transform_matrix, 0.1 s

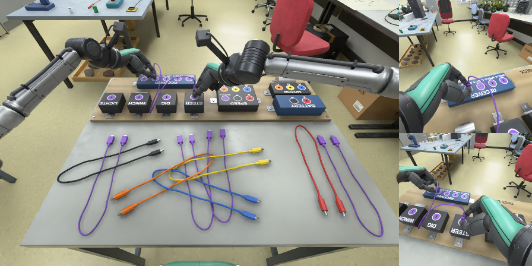R 596 10 65, 3 56 -83, 100 -9 -3, 0, tips 16 39 123, 16 61 127, 7 45 63, -10 43 56, -22 41 51. L 710 162 52, 7 -57 -82, -100 -6 -5, 0, tips 18 -39 122, 15 -62 125, 7 -45 62, -10 -43 56, -22 -41 51. Base. Head 0 40. Camera 159 -1 399, 64 0 -77, 0 -100 0
right matrix: 0.088 0.996 0.030 0.596 0.822 -0.090 0.562 0.010 0.562 -0.025 -0.827 0.065; gripper: 0.000; thumb: 0.016 0.039 0.123; index: 0.016 0.061 0.127; middle: 0.007 0.045 0.063; ring: -0.010 0.043 0.056; little: -0.022 0.041 0.051
left matrix: 0.018 -0.997 0.075 0.710 -0.818 -0.058 -0.573 0.162 0.575 -0.051 -0.816 0.052; gripper: 0.000; thumb: 0.018 -0.039 0.122; index: 0.015 -0.062 0.125; middle: 0.007 -0.045 0.062; ring: -0.010 -0.043 0.056; little: -0.022 -0.041 0.051
base: 0.000 0.000 0.000
head: 0.000 0.697

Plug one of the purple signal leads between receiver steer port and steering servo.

right matrix: 0.094 0.995 0.015 0.594 0.826 -0.087 0.557 0.013 0.555 -0.040 -0.831 0.052; thumb: 0.018 0.062 0.112; index: 0.021 0.029 0.113; middle: 0.006 0.045 0.063; little: -0.021 0.041 0.052
left matrix: 0.026 -0.998 0.059 0.710 -0.822 -0.055 -0.567 0.160 0.570 -0.034 -0.821 0.038; thumb: 0.018 -0.061 0.113; index: 0.020 -0.035 0.114; little: -0.022 -0.041 0.050
head: 0.003 0.695
